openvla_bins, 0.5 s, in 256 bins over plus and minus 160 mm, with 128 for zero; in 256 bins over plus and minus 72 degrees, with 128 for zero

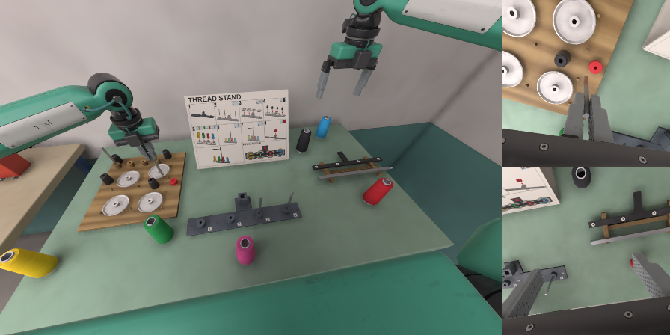R 261 -223 499, 0 67 74, 99 -12 11, 110. L -331 -39 552, 0 66 75, 95 -23 21, 7. Base. Camera 1323, 0 -67 -74

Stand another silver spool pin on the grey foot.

128 128 128 128 128 128 255 209 161 99 128 131 132 0 128 128 128
